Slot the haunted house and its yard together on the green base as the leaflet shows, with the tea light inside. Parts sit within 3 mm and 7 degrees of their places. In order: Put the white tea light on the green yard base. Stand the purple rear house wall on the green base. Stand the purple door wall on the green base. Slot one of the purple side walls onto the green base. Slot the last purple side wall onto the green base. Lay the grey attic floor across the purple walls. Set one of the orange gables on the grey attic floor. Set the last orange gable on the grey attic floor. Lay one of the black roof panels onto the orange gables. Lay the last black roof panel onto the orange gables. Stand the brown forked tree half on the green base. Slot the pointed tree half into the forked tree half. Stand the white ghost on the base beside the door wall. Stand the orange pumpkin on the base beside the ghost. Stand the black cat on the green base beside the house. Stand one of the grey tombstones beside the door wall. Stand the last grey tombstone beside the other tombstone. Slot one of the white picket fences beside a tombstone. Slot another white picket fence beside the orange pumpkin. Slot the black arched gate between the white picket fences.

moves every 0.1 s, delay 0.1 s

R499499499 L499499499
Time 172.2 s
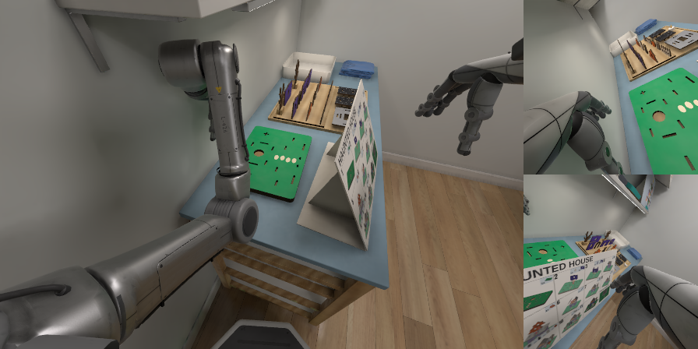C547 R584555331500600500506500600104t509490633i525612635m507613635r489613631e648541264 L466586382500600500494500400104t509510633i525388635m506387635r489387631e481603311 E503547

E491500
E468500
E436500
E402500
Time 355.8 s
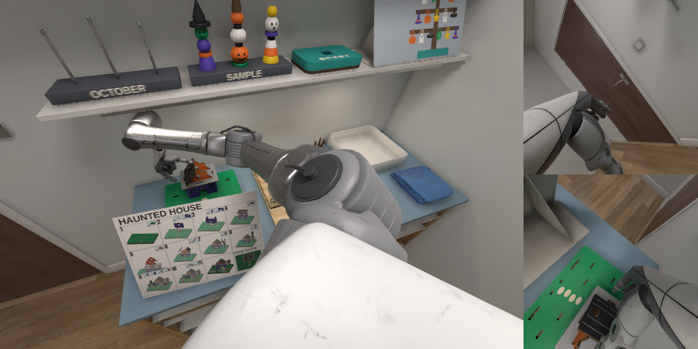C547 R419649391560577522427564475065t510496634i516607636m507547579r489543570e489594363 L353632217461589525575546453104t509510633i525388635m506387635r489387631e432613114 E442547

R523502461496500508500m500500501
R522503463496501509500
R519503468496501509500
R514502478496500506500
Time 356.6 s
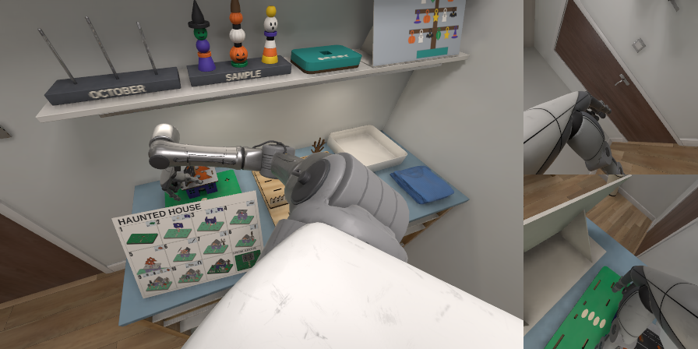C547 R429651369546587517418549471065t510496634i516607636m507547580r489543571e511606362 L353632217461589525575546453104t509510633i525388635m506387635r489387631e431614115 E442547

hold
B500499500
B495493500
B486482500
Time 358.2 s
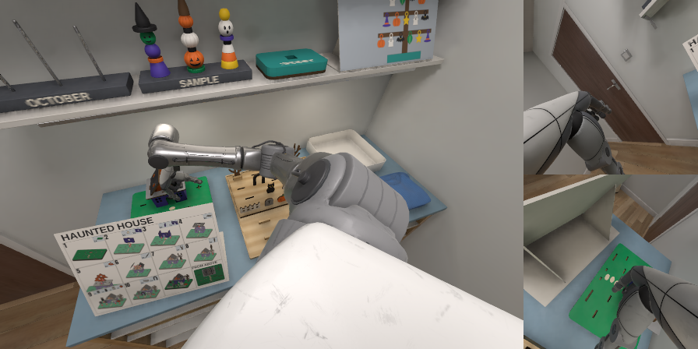C547 R429651369546587517418549471065t510496634i516607636m507547580r489543571e512606363 L353632217461589525575546453104t509510633i525388635m506387635r489387631e432614115 E442547

R503499501
hold
hold
hold
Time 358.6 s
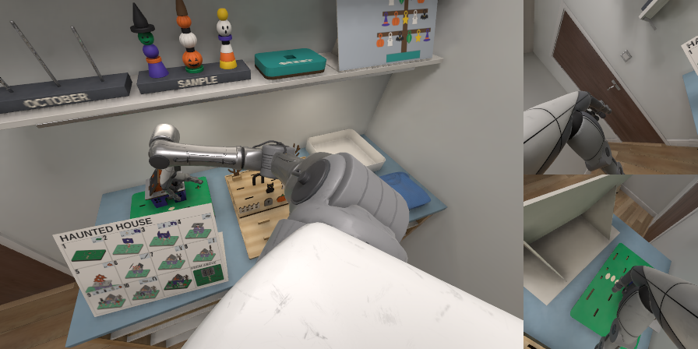C547 R429651369546587517418549471065t510496634i516607636m507547580r489543571e511606362 L353632217461589525575546453104t509510633i525388635m506387635r489387631e431613114 E442547

R516499502500500501500
R533500504499500502500
R548500506498500504500
R554500507498500505500
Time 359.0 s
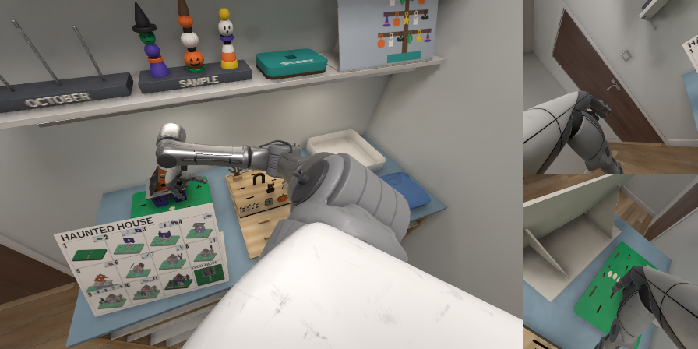C547 R436651370545588516417548471065t510496634i516607636m507547580r489543571e519606363 L353632217461589525575546453104t509510633i525388635m506387635r489387631e432613115 E442547

R557501508498500506500
R557501508497500506500
R557501508497500506500
R557501508497500506500e562487486
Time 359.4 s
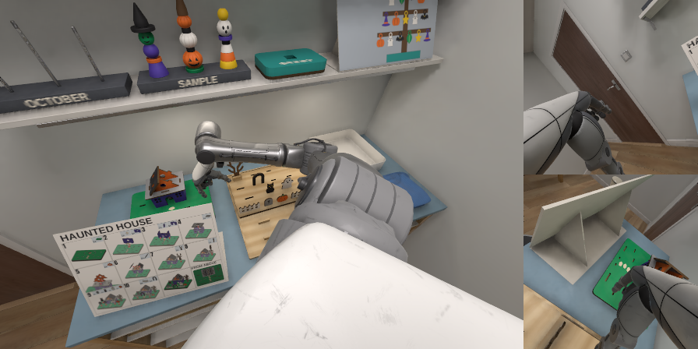C547 R458652373537592514413539470065t510496634i516607636m507547580r489543571e546604362 L353632217461589525575546453104t509510633i525388635m506387635r489387631e431613114 E442547

R558501507497500507500e561486481
R558502507497500507500e559483478
R557503506497500507500e554483475
R557504505497500507500e550485471
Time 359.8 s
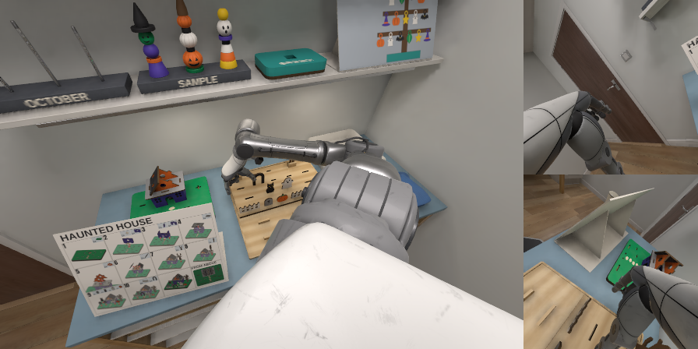C547 R482652376526596510409528468065t510496634i516607636m507547580r489543571e573597354 L352632217461589525575546453104t509510633i525388635m506387635r489387631e431613115 E442547

R557505503497500507500e547487467
R557506502497501507500e542489465
R557507501497501507500e536492464
R557509499497500507500
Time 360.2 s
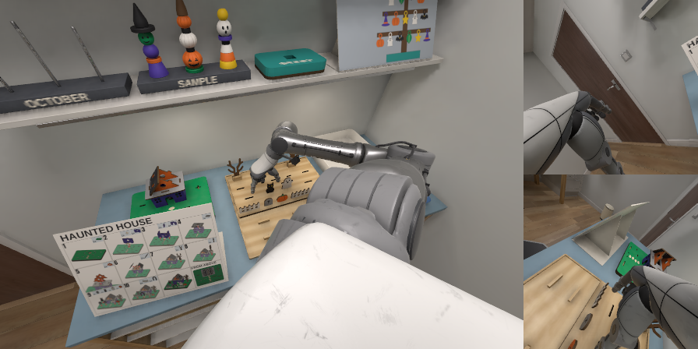C547 R506655378515599506407516467065t510496634i516607636m507547580r489543571e594591340 L352632217461589525575546453104t509510633i525388635m506387635r489387631e430614115 E442547

R556510498497500506500
R556510498497500506500
R556510498497500505500
R557510497498500505500
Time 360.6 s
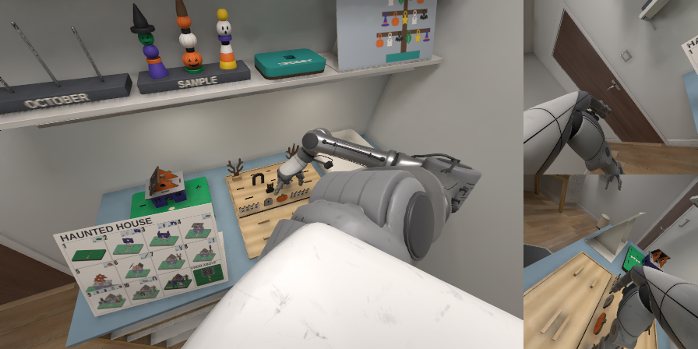C547 R529659378504600502406504467065t510496634i516607636m507547580r489543571e606589325 L352632217461589525575546453104t509510633i525388635m506387635r489387631e430614115 E442547

R556511497498500504500
R555512497498500503500
R552515497
R548519497
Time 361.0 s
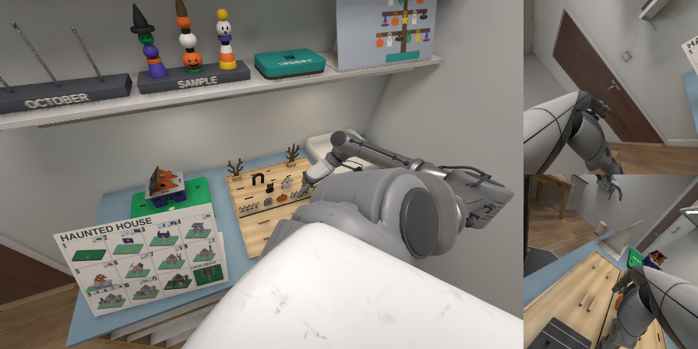C547 R553663377496600499406496467065t510496634i516607636m507547580r489543571e611589314 L352632217461589525575546453104t509510633i525388635m506387635r489387631e430614115 E442547

R533523498
R519525499
R507518500
R502509500
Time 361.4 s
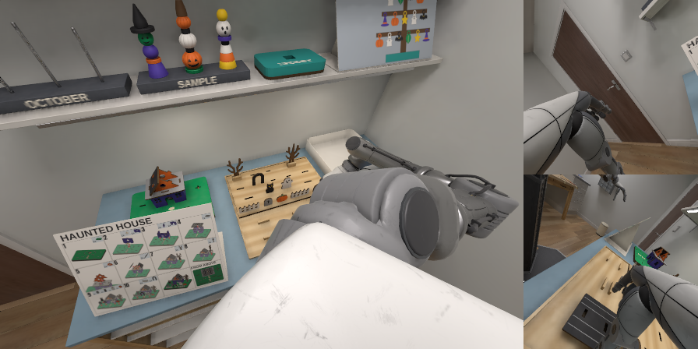C547 R568673376495600499406495467065t510496634i516607636m507547580r489543571e610592311 L352632217461589525575546453104t509510633i525388635m506387635r489387631e430614115 E442547

R500503499
hold
hold
hold
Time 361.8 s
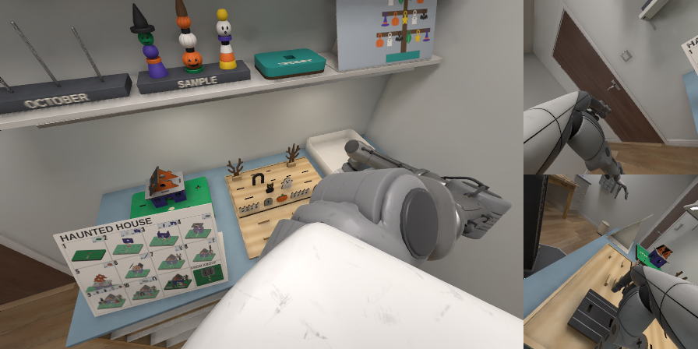C547 R569676376496600499406496467065t510496634i516607636m507547580r489543571e610593311 L352632217461589525575546453104t509510633i525388635m506387635r489387631e430614115 E442547

hold
hold
R499499500
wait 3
R500508498
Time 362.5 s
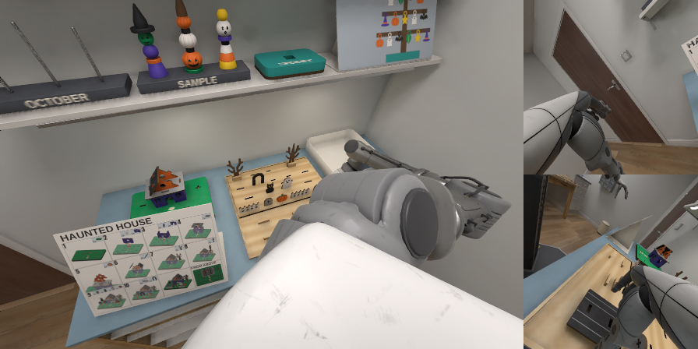C547 R568676376497600499406496467065t510496634i516607636m507547580r489543571e610593311 L352632217461589525575546453104t509510633i525388635m506387635r489387631e430614115 E442547

R500517497
R500519497
R500515498
R500509499
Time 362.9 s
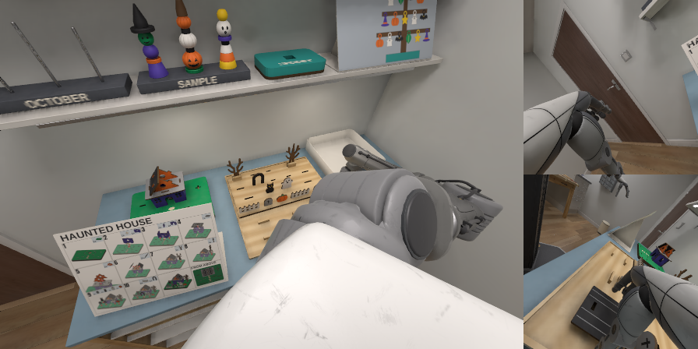C547 R568681375496600499406496467065t510496634i516607636m507547580r489543571e608596311 L352632217461589525575546453104t509510633i525388635m506387635r489387631e430614115 E442547

hold
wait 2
Rt501503500i500497500
R500500499t501504500i500496500
Rt501504500i500496500
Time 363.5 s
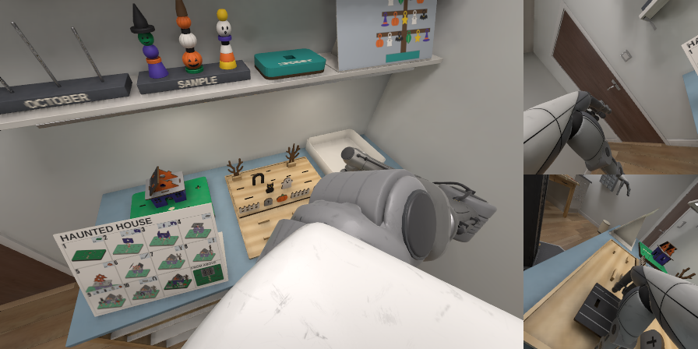C547 R568684375497600499406496467064t510496634i516606636m507547580r489543571e607598312 L352632217461589525575546453104t509510633i525388635m506387635r489387631e430614115 E442547

Rt501504500i500497500
Rt501504500i500497500
Rt501504500i500497500
Rt501504500i500497500
Rt500501500i500501500
